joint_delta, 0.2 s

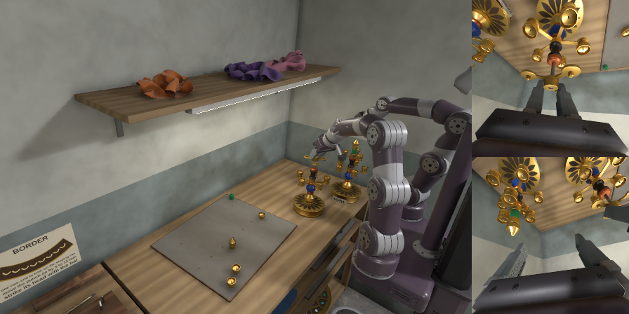R joints 15 -19 -6 122 1 46 -1, 371 -271 379, 59 -15 -79, 25 97 0, 94. L joints -42 9 3 99 -16 33 25, 449 -111 299, 54 -28 -80, 46 89 0, 27. Torso joints 600. Base. Camera -61 1011 843, 60 -67 -43, -74 -67 2

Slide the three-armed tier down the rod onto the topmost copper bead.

R501500500500501500499500 L500498503504496491505490 B500500500
